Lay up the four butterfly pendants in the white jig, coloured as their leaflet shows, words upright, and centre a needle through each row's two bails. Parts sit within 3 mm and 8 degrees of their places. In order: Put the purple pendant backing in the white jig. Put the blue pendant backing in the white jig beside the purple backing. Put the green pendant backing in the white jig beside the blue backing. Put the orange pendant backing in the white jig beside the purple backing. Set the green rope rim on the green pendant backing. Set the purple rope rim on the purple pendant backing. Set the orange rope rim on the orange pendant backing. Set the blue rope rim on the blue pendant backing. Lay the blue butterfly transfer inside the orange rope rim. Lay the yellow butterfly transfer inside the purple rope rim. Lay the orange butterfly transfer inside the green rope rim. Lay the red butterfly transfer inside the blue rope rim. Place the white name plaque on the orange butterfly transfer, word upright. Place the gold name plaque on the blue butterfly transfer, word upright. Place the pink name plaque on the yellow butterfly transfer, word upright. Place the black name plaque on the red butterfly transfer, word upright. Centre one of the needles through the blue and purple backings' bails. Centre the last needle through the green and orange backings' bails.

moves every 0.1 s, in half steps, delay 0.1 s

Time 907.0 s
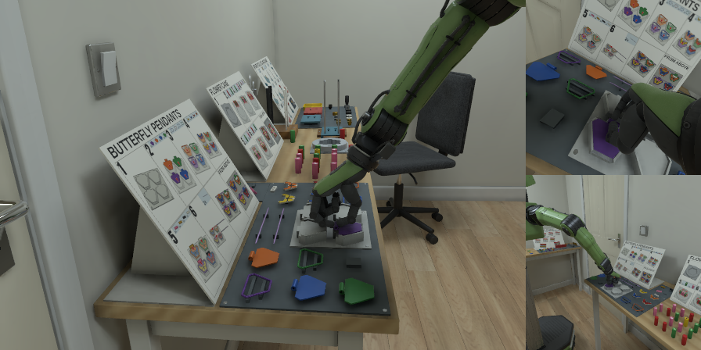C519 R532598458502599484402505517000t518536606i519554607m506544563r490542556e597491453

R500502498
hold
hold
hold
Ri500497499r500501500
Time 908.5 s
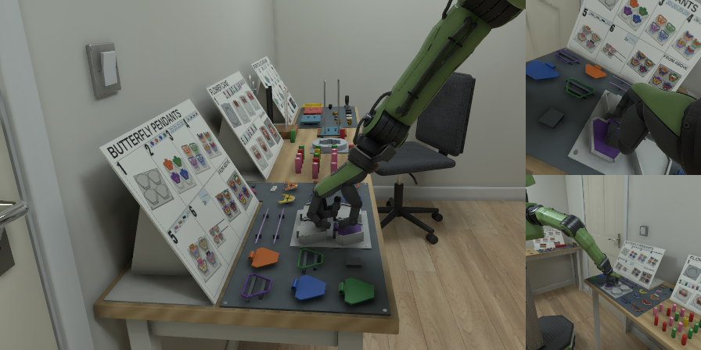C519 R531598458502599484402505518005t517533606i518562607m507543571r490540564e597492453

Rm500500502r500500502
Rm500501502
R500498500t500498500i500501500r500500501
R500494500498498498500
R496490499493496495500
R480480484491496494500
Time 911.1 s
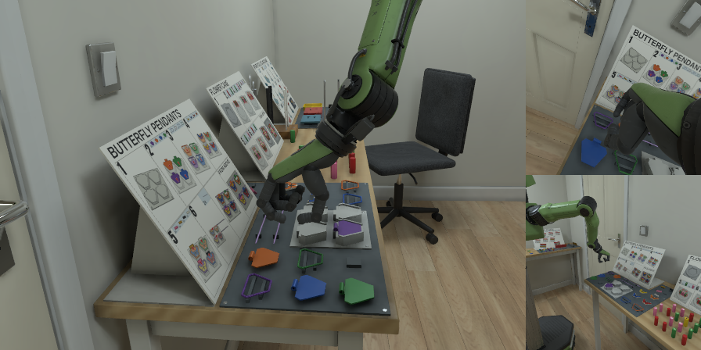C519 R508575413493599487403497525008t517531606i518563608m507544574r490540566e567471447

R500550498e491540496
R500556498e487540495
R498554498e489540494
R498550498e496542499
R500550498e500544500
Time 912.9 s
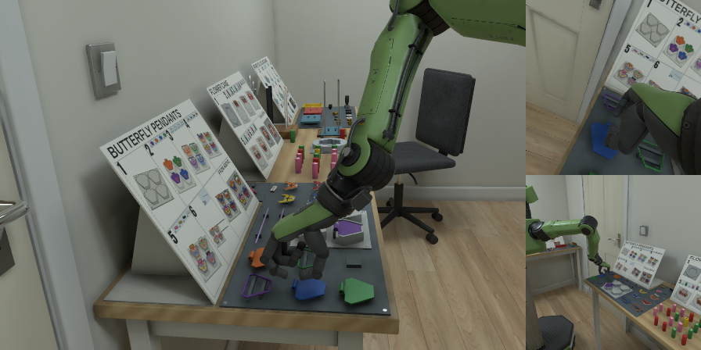C519 R507598413493599487403497525008t517531606i518563608m507544574r490540566e567494446

R502508500499500496500
R502514500498498492500
R500514498500498492500
R500512498501500494500
R500508500499500494500
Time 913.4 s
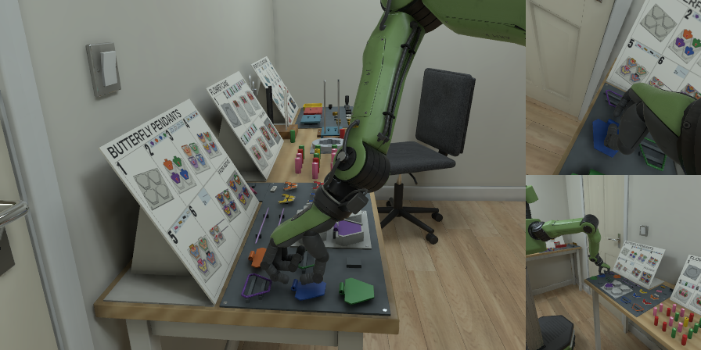C519 R508601413499599486403502525008t517531606i518563608m507544574r490540566e561492443

R500506500
R500504500
hold
hold
hold
R500502500502500500500
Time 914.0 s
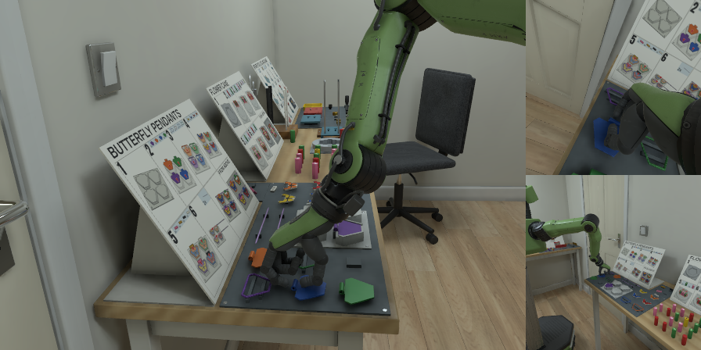C519 R508602413501599485403504524008t517531606i518563608m507544574r490540566e559491443

hold
hold
hold
R500502500500500498500
hold
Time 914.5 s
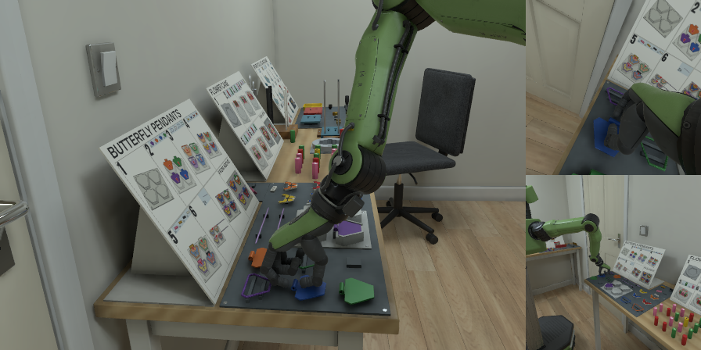C519 R508602413501599486403504525008t517531606i518563608m507544574r490540566e558491442

R500502498t500500501
hold
hold
hold
R500498500t500499502
R502498500500500502500
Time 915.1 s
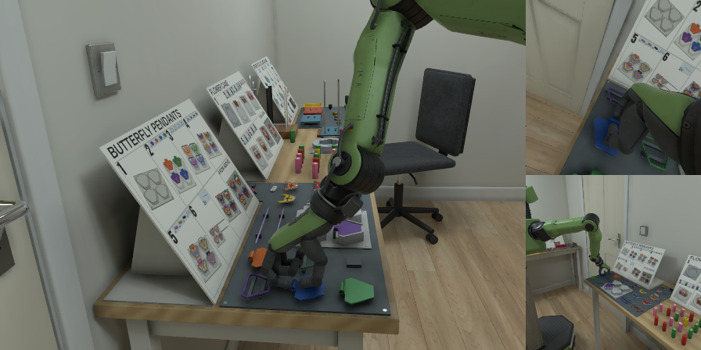C519 R508602413502599486403505525007t517532605i518563608m507544574r490540566e557491441

R502498502
hold
Rt500498501
hold
Rt500503501i500496500
Rt500504500i500495500
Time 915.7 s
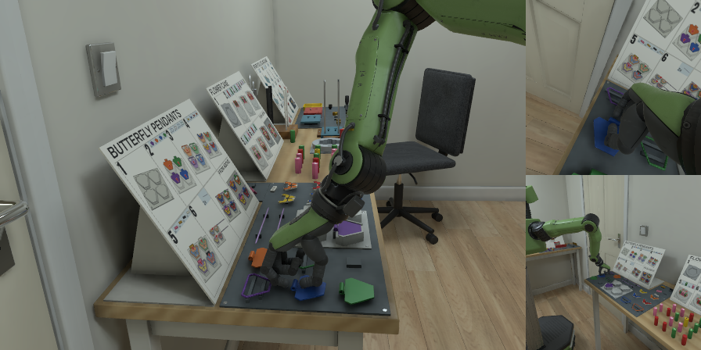C519 R508602413501599486403504525007t518532606i518563608m507544574r490540566e558491442

hold
Rt500502500i501495500
Ri500501500
Rt500501500i500501500
Rt500502500
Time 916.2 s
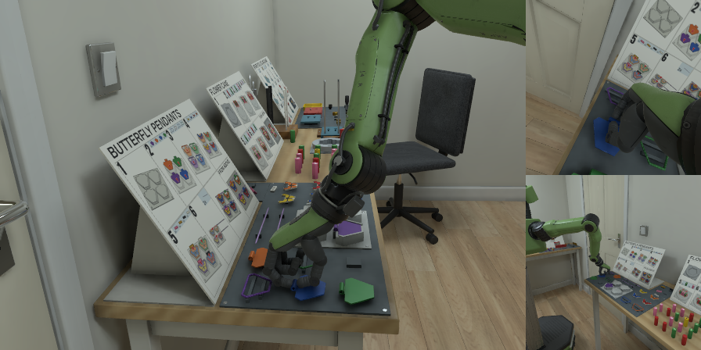C519 R508602413501599486403504525000t518536606i519558608m507544574r490540566e558491442

Rt500503500
hold
hold
Rt500503501
hold
Rt500498500
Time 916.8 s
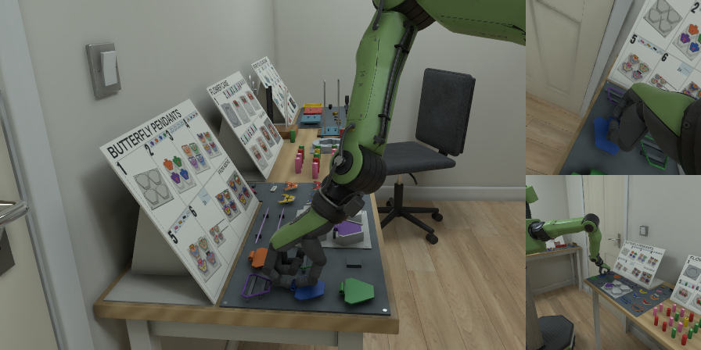C519 R508602413501599486403504525000t518540606i518559608m507544574r490540566e558491442

Rt500499499i500497499m500500499r500500499
Rt500500498i501495498m500500497r500500497
hold
Rt501503498m500500497r500500497
Rt500504498m500500497r500500497
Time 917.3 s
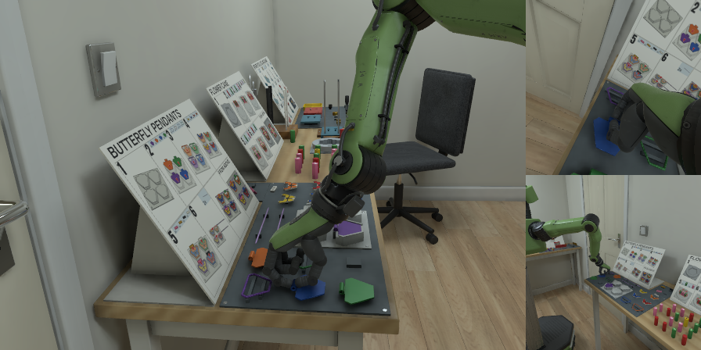C519 R508602413501599486403504525000t518539606i519557607m507544572r490540563e559491442

Rm500500497
Rm500500497r500500497
Rt500502499i500498499m500500497r500501497
Ri500499500m500500497r500501498
Rm500500499r500502500
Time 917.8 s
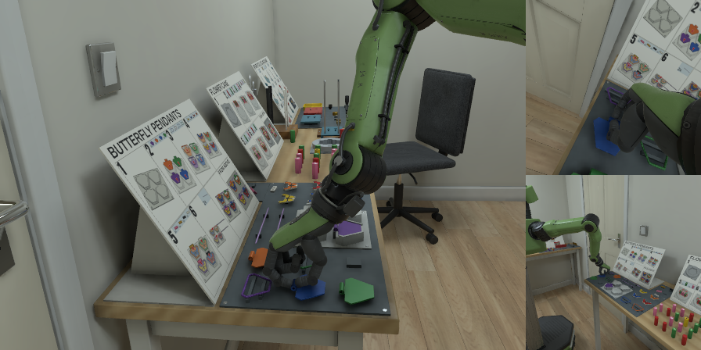C519 R508602413501599486403504525000t518539605i519558608m507544567r490541559e559491442

Ri500499499m500500501r500501501
Rt501502500
hold
hold
R500494498
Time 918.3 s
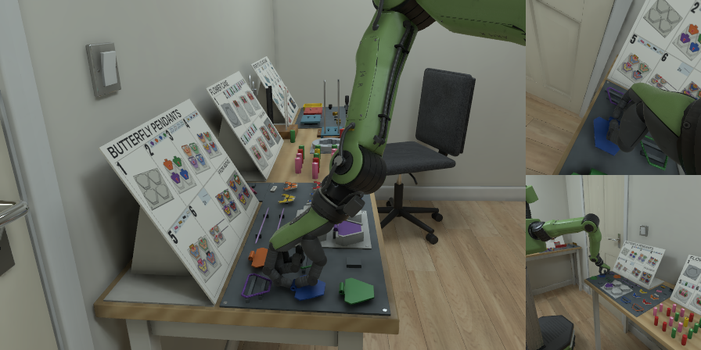C519 R508602413501599486403504525000t518539606i518558608m507544567r490542559e559491442

R500482498e505484503
R500466500e507470505
R500452500e511462506
R500442500500500500500e516458509
R502442500e514458509
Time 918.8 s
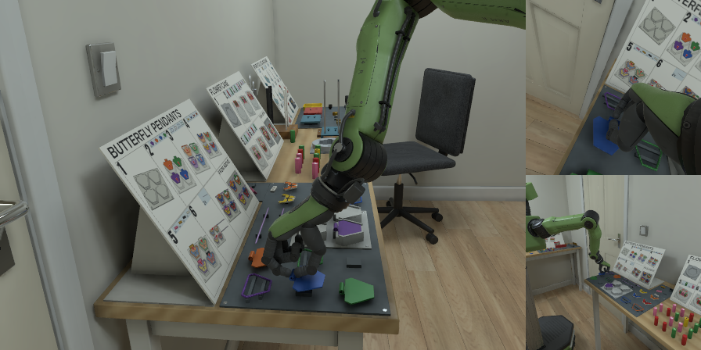C519 R508594413500599486403504524000t518539606i518558607m507544567r490542559e560483443

R502448502e507458505
R500454502e500456500
R500464502e486452493
R500480500e486470493
hold
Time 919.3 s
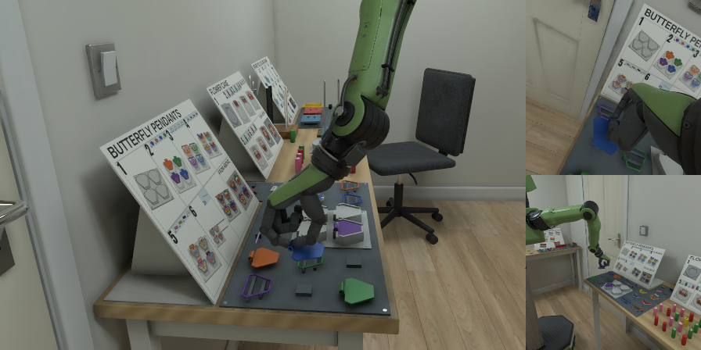C519 R508582413501599486403504524000t518539606i518558607m507544567r490542559e559471442

hold
hold
hold
R502508518498498498500
R504520540497496496500
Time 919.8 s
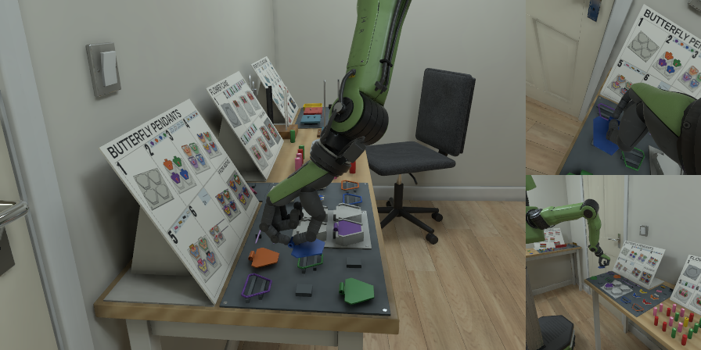C519 R508582413501599486403504524000t518539606i518558607m507544567r490542559e560472443

R510530565495496495500
R513536581492496493500
R519534590492494493500
R524530593492494493500t499502498i500497499
R530524594493494495500m500500499
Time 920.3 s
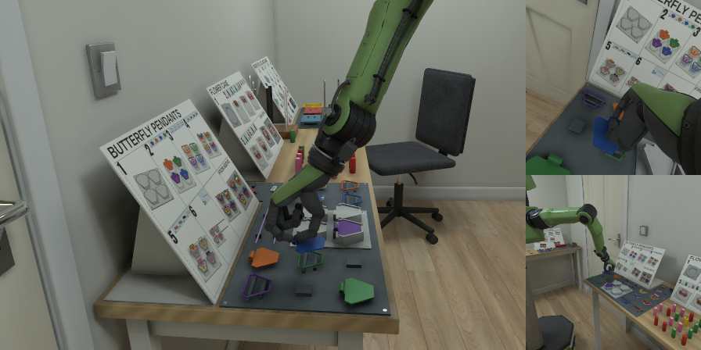C519 R512591433507598480402511519000t518539606i518558607m507544567r490542559e572481449

R536518593495494497500t500503498r500500499
R540512592497494496500i501496498m500500498r500501498
R544508591498496498500t501504498m500500497
R547502588498496500500r500501498
R551500585498496500500t500504498m500501498
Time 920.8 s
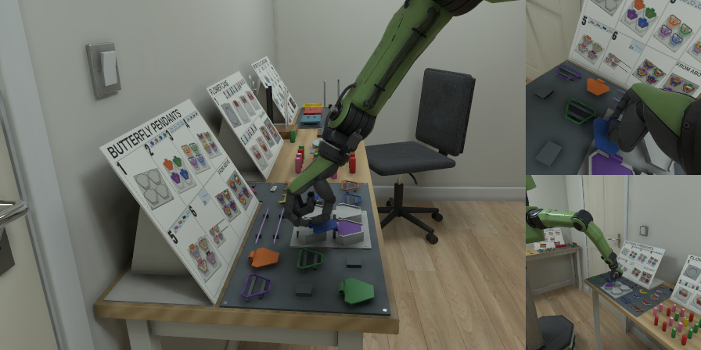C519 R522594458510597476402514514000t518539606i519558608m507544564r490543558e583488452

R554496581500496500500
R552494573502496502500
R542496556
R531498539504500501500
R516500519i500497499r500500499
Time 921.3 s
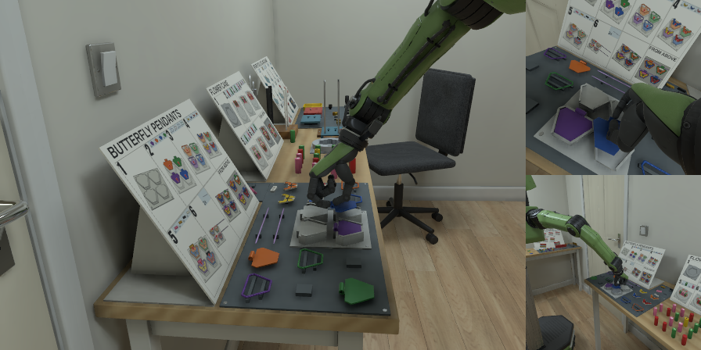C519 R535594477509597477401512511000t518539606i519558608m507545563r490543557e591493453

Rt500502499i500498499m500500501r500500501
Rm500499503r500499502
Rr500499503
R500500500m500499503
R500506500e500506500
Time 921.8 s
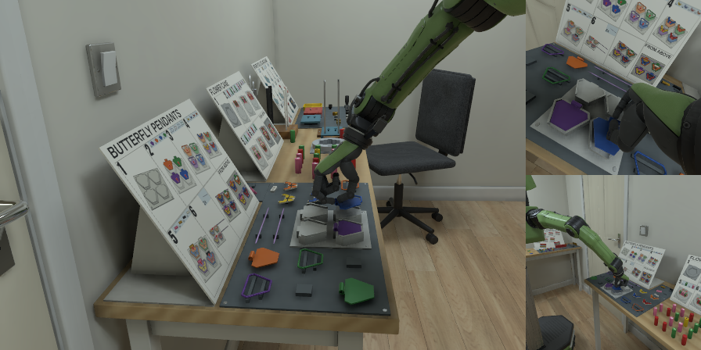C519 R536594478509597478401512511000t518539606i518558608m507544566r490542559e591493453

R500512500e500514500
R500512500e500514500
Rm500500501r500499501
hold
R500498498
